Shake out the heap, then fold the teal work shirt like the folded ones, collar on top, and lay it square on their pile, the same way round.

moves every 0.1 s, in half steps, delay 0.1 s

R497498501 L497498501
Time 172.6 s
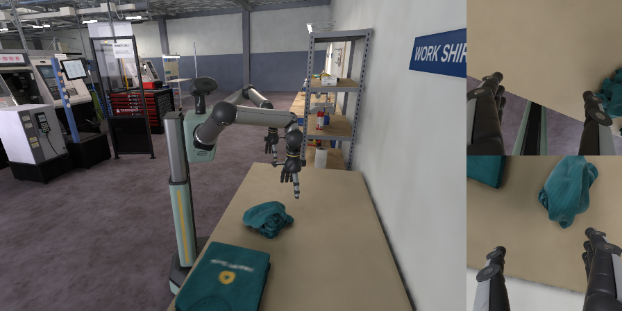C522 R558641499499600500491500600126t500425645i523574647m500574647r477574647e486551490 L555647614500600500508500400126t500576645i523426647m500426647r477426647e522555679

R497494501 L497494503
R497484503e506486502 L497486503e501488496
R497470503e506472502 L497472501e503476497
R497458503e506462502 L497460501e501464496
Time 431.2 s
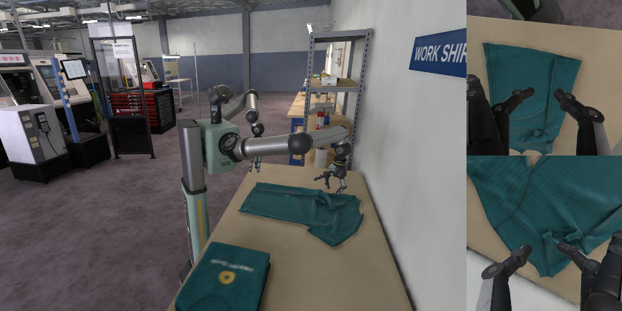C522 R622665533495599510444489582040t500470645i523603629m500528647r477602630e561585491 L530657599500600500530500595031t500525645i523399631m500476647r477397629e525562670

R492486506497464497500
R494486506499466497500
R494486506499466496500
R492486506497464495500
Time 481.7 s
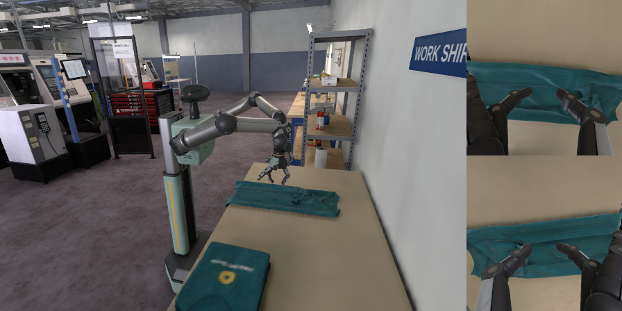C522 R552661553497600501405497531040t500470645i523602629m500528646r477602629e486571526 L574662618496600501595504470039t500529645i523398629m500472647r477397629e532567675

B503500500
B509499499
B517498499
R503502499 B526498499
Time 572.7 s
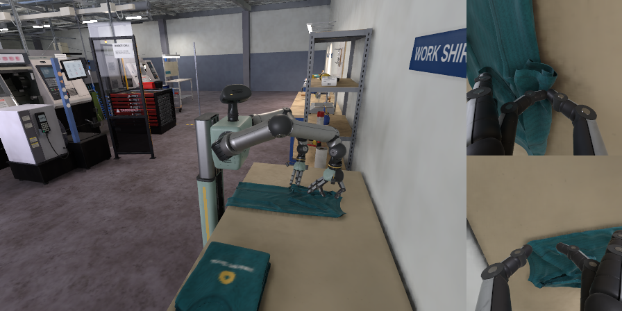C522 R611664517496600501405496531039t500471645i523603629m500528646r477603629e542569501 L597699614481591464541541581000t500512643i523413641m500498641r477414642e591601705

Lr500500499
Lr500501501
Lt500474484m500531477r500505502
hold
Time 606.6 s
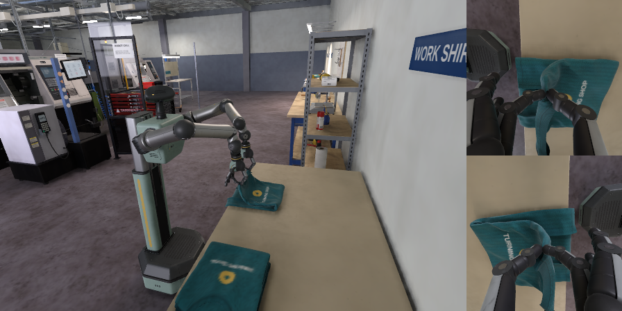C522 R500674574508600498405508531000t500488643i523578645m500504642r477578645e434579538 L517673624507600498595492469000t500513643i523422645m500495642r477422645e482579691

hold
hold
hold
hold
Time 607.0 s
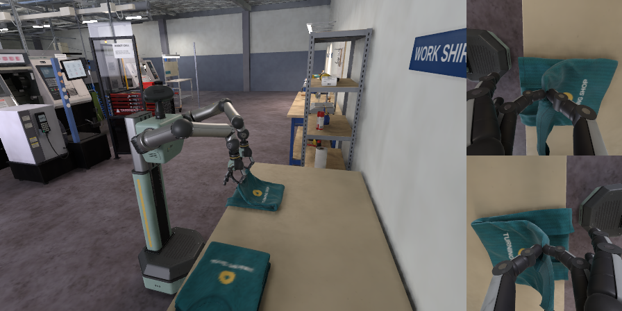C522 R499672575509600497405509531000t500488643i523578645m500504642r477578645e433578538 L515672625508600498595491468000t500513643i523422645m500495642r477422645e481578691

hold
hold
hold
hold
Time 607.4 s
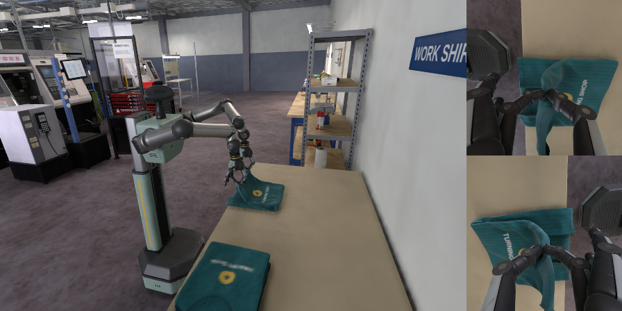C522 R499672575509600497405509531000t500488643i523578645m500504642r477578645e433578538 L515672625508600498595492468000t500513643i523422645m500495642r477422645e481578691

hold
hold
hold
hold
hold
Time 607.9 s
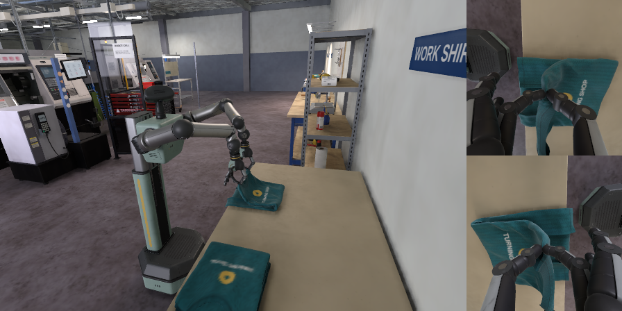C522 R499672575508600497405509531000t500488643i523578645m500504642r477578645e433578538 L516672625508600498595492468000t500513643i523422645m500495642r477422645e481578691

hold
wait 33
R493502502499498496500 L492502504497502495500
R488506505497496491500 L488506505495504490500
R481510507497492484500 L483510507494508486500
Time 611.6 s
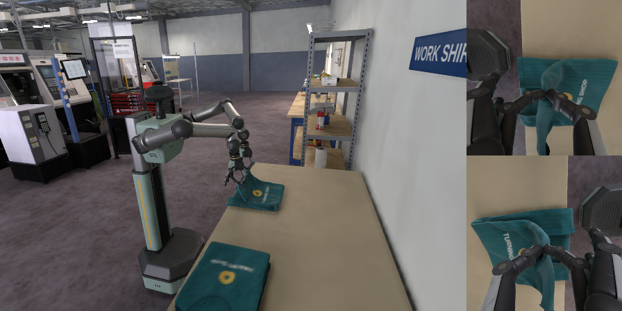C522 R499673575510599497405510531000t500488643i523578645m500504642r477578645e433578537 L515673625510599497594490468000t500513643i523422645m500495642r477422645e482578692

R477512505496490480500 L478512510491510482500
R475514505494490479500 L476516509490510480500
R477516507494490479500 L479516508490510480500
R479518508497490478500 L478518510491510481500
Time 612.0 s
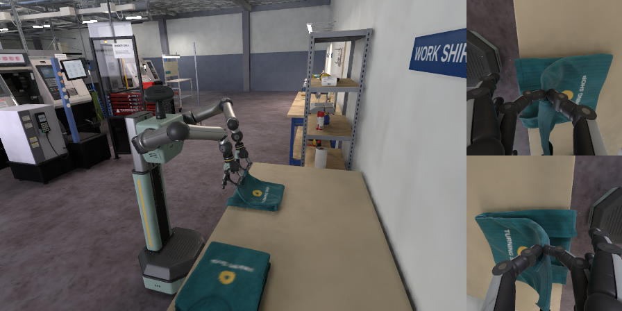C522 R495676576523597495406524524000t500488643i523578645m500504642r477578645e428579531 L512676626522597490590476463000t500513643i523422645m500495642r477422645e482579701

R479518508497490478500 L478518510491510481500
R477518505496490480500 L479516508490510480500
R479516506496490480500 L481516509489510482500
R479518506494490479500 L480518510490512480500
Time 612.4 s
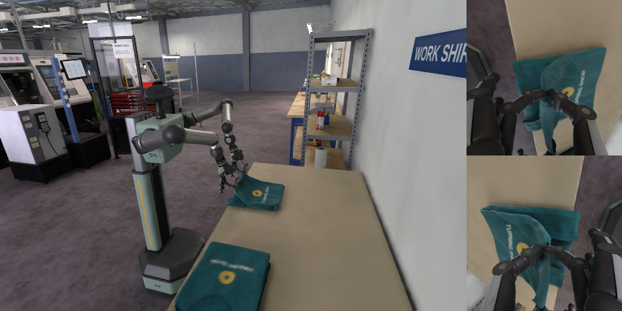C522 R490680577541591495410541515000t500488643i523578645m500504642r477578645e424583525 L507680628537591480581458458000t500513643i523422645m500495641r477422645e482582709

R479518506495490477500 L481520509490512480500
R479518508497490478500 L479520508489508482500
R479520506499492477500 L481520509487506481500e503526524
R481520507499494477500 L481520507485508481500e502530526
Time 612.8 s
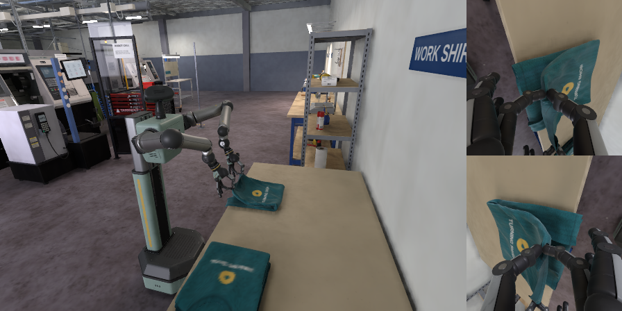C522 R487684578554584495416554508000t500488643i523578645m500504642r477578645e422586522 L504684629546584471572446456000t500513643i523422645m500495641r477422645e483586713

R479522506499494477500e488534479 L481520507485508481500e500536532
R481522507499492477500e479544472 L481520509485506481500e501550538
R481520507499492477500e464562461 L481520509485506481500e497568556
R484518505500494479500e453572456 L484516505486506483500e490572564
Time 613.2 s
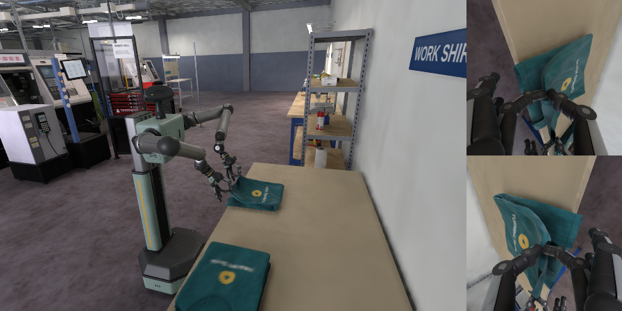C522 R483688580568573498427568504000t500488643i523578645m500504642r477578645e419594517 L500688630556573460560431459000t500513643i523422645m500495641r477422645e483594720

R486516506500494481500e448568460 L484514503488506486500e485564560
R486514506499494483500e450562465 L486514504490506486500e483558553
R487512507501496484500t500528484 L489512503491504489500
R490512505500496485500e482544492 L491510503491504489500e488550525
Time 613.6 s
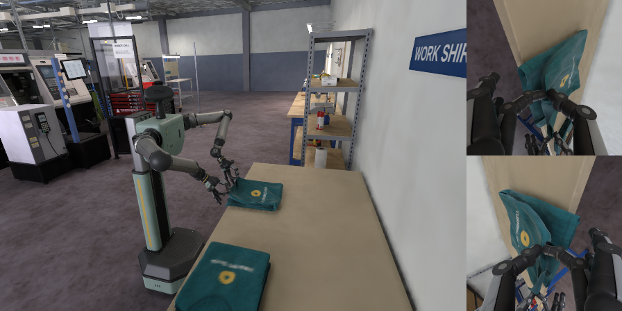C522 R480692581578563501437578501000t500488644i523578645m500504642r477578645e409608508 L497692631562562452550422463000t500513643i523422645m500496641r477422645e480608732

R493510502500494485500e494546498 L491510501491504489500e490554520
R493510502501494484500m500467477e506554508 L492512506489504488500e493556508
R491512503500494481500e510568516 L490514505488506486500e495564496
R489516503498494479500e503580518 L490516505486506483500e489574494
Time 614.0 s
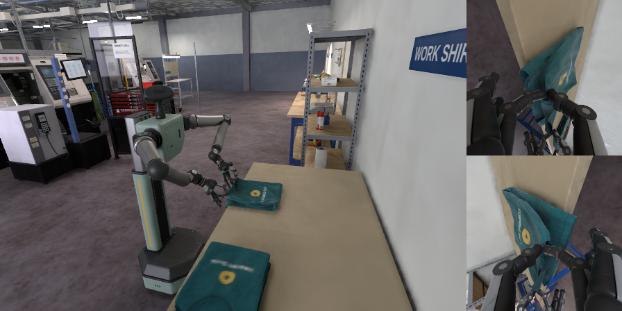C522 R478695581583555503445584500000t500488644i523578645m500504642r477578645e407618508 L495695632565555448544416467000t500513643i523422645m500496641r477422645e478618735

R491514503498496480500e493574515 L491514503488504484500e486572498
R492508504499496483500e490556512 L492510504492502487500e485556500
R495506503e494530506 L495504503494502492500
hold
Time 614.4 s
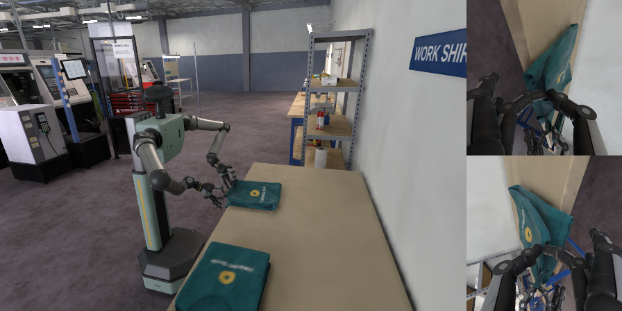C522 R476698581590544505456590497000t500488644i523578645m500504642r477578645e406633510 L493699633569544442534410472000t500513643i523422645m500496641r477422645e475633735

R499498502501500498500 L498498499499500497500
R499498502501500498500
hold
hold
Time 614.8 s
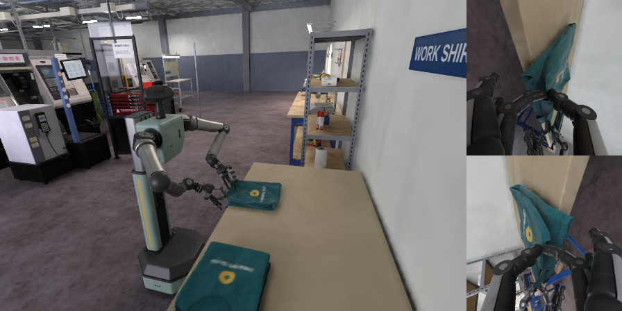C522 R476698582590543506457590497000t500488644i523578645m500504642r477578645e406634511 L493698633569542441532409472000t500513643i523422645m500496641r477422645e474634735

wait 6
R497498501
hold
hold
R495498503 L497500501
R492500504e490512499 L495500503e493508508
R490500505e484518499 L491500503e488514513
R486500506e484520499 L488500505e488514513
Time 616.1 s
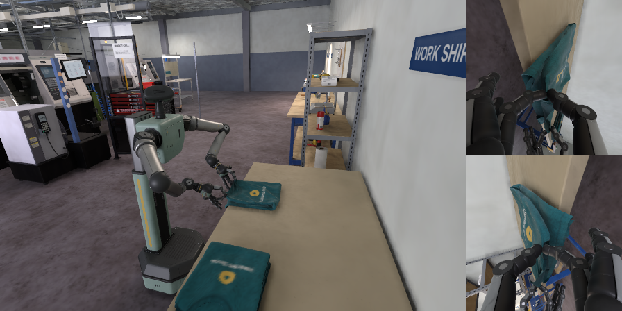C522 R476698582590543506458591498000t500488644i523578645m500504642r477578645e405635511 L493699633569542441532409473000t500513643i523422645m500496641r477422645e474635736

R483502507e485522501 L488502505e488516511
R484502505e485522501 L488502505e488516511
R486500504e485518501 L490500505e488514511
R488500505e485516501 L491500503e488512511
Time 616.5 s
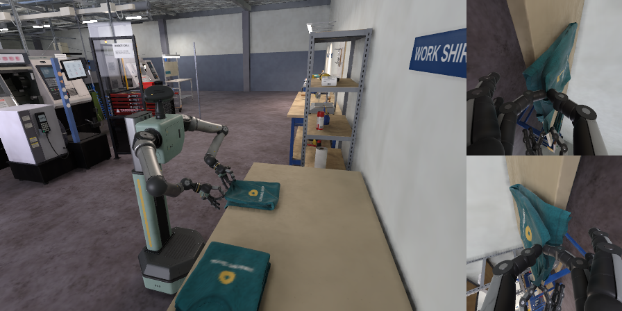C522 R473699583590542506458591498000t500488644i523578645m500504642r477578645e400641510 L491699634569542441532409473000t500513643i523422645m500496641r477422645e470639739

R491500503m500467476e489512501 L493500502e492508506
hold
hold
hold
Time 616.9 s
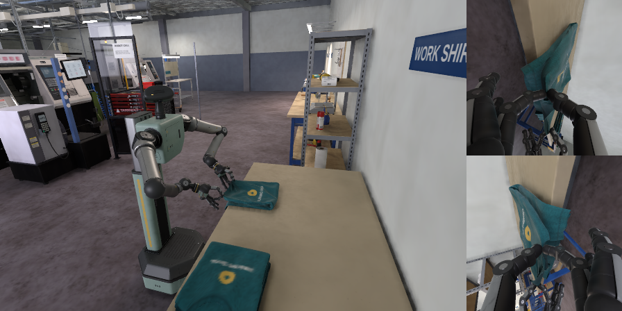C522 R471699583590542505458591498000t500488644i523578645m500504642r477578645e398642510 L490699634569542441532409473000t500513643i523422645m500496641r477422645e469640740

hold
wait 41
R499486502t500525486i500502499m500470480r500502499e489502496 L497486501t500475486i500498499m500528482r500498499e489500513
R499476502t500514493i500512494m500484492r500511494e477504493 L497476503t500486494i500489494m500514494r500488494e484500524
R497482501t500498500i500516491m500506502r500518490e478504495 L497482503t500503500i500483490m500493503r500482490e485502520
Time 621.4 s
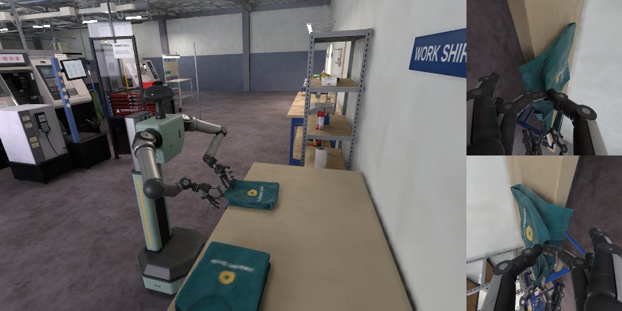C522 R472697584590542506458591498000t500488644i523579645m500505642r477579645e397643510 L490697634569542441532409473000t500513643i523421644m500496641r477421645e468641741

R497492501t500489501i500521486m500517504r500518489e486506498 L497492501t500512501i500481488m500481505r500483490e490504512
Rt500483501m500523504r500513491 Lt500516501i500484489m500476505r500487491e494504505
Rt500485501i500508493m500519503r500509492 Lm500482503r500492493
Rt500492501i500504496m500509501r500506495 Lt500507501i500495496m500493501r500495495
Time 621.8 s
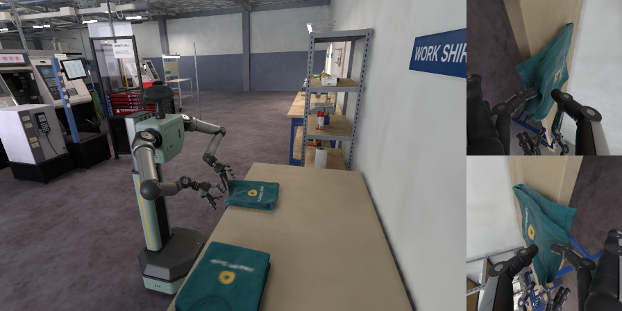C522 R472696584590542506458591498025t500478645i523600632m500521646r477598633e394643509 L490696634569542441532409472027t500523645i523401632m500478647r477402633e466642744

Rm500502500 Lt500502500r500496496
Rm500499500 Lr500496496
Rt500498500m500501500 Lt500502500m500499500r500496496
R497500501m500502500 Lm500498500
Re491510501 L496498501
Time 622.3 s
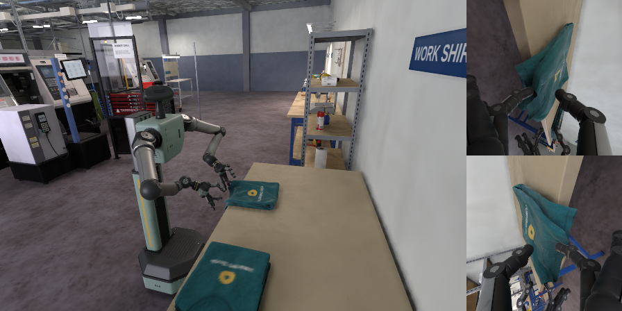C522 R472696584590542506458591498035t500473645i523602629m500526647r477603629e394643509 L490696634569542441532409473035t500527645i523398629m500474647r477402633e466642744

R497498503
Rt500499500 Lt500501500m500499500r500493494
R495500503t500497500m500503500 L496500501t500503500m500497500
Rt500499500m500501500 L494500500t500501500m500499500r500496496
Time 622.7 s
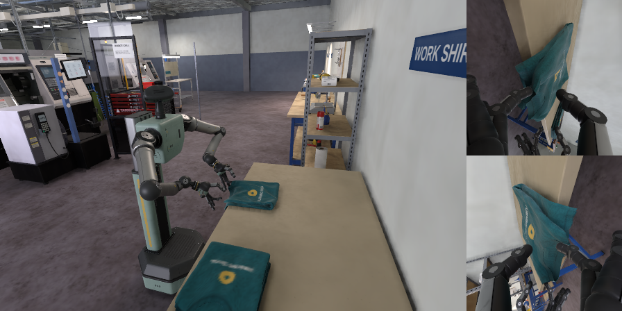C522 R472696584590542506458591498039t500471645i523602629m500528647r477603629e393644509 L489696634569542441532409473039t500529645i523398629m500472647r477400632e466642744

R492502504t500495500m500504500 L493502502t500505500m500496500
R490502505t500499500m500501500 L491502501t500501500m500499500
R490502505t500496500m500504500e488516505 L491502503t500505500m500496500r500497497
R492502504t500499500m500501500e484516503 L491504501t500501500m500499500r500496496
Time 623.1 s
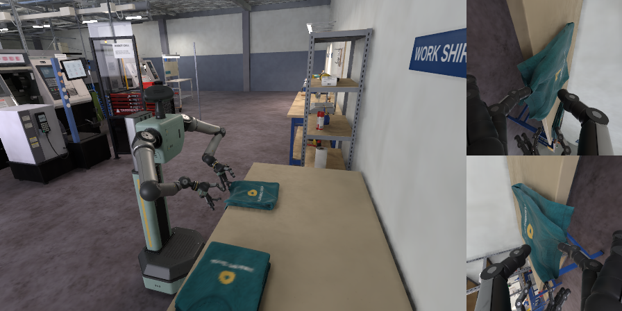C522 R470697585590542506458591498044t500468645i523602629m500530647r477603629e392646510 L488697634569542441532409473045t500532645i523398629m500469647r477401633e465643744

R492504504t500496500m500504500 L491504501t500504500m500496500r500496496
R492506504t500499500m500501500 L491504501t500501500m500499500r500496496
R492506504t500495500m500504500 L491506501t500505500m500496500r500496496
R492506504t500498500m500501500e488514505 L491508501t500501500m500499500r500496496
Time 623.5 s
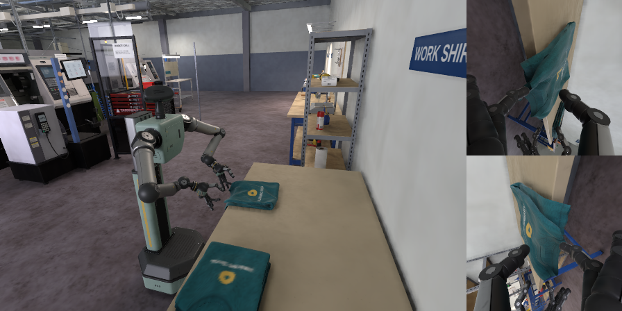C522 R469698585590542506458591498049t500466645i523602629m500533647r477603629e391648510 L487698635569542441532409473050t500534645i523398629m500467647r477401632e465645743

R493508502t500495500m500504500e487514507 L493508502t500505500m500496500
R496508501t500499500m500501500e495506503 L496508501t500501500m500499500
R497508501t500496500m500504500e503502503 L496508499t500505500m500496500
R499508502t500499500m500501500 L498508499t500501500m500499500r500496496
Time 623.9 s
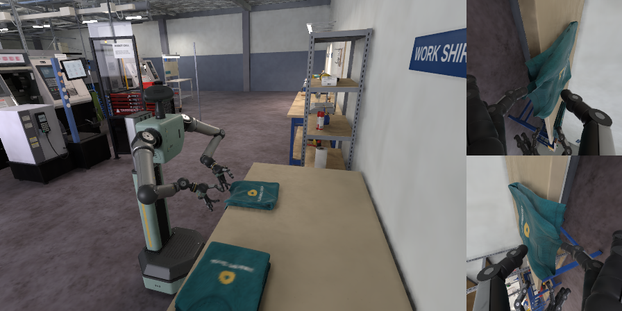C522 R468700586590542506458591498055t500463645i523602629m500536647r477603629e389650511 L486700635569542441532409473055t500537645i523398629m500464647r477401633e464646743

R499508502t500495500m500505500 L497508501t500504500m500495500
R499508502t500498500m500501500 L498510499t500501500m500499500
R499508502t500495500m500504500 L498510499t500505500m500495500r500496496
R499508502t500499500m500501500 L501508498t500502500m500499500
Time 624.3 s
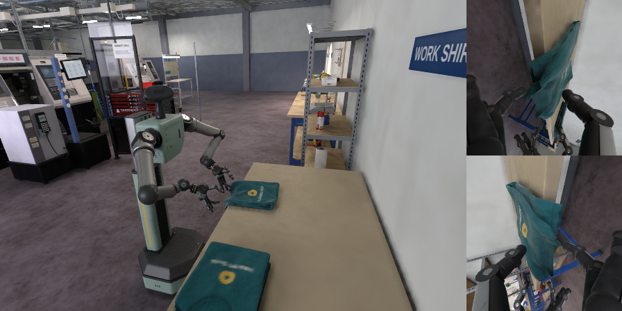C522 R468702586590542506458591498061t500460645i523602629m500539647r477603629e389651512 L486702634569542441532409473061t500540645i523398629m500461647r477402633e464647742

R502510501t500496500m500505500 L501508498t500505500m500496500
R504510501t500499500m500502500 L503508499t500501500m500499500
R504508499t500495500m500505500 L505508497t500504500m500495500r500496496
R507508498t500498500m500501500 L506508495t500501500m500498500
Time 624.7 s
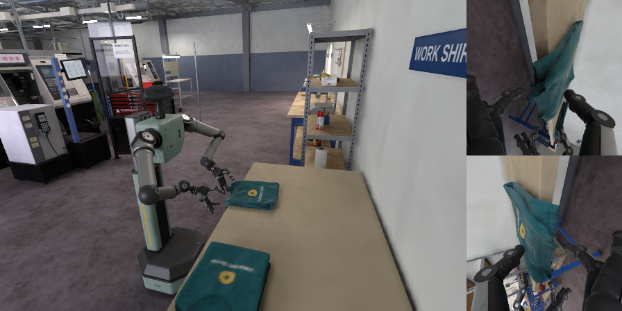C522 R469704586590542506458591498066t500458645i523602629m500542647r477603629e390652512 L486704634569542441532409473066t500543645i523398629m500459647r477402633e464648741

R509508499t500495500m500504500 L508508496t500505500m500495500
R509506499t500493500m500507500 L508506496t500507500m500493500
R509504497t500490500m500510500 L509504497t500511500m500490500r500496496
R512502495t500488500m500511500 L512502495t500512500m500489500
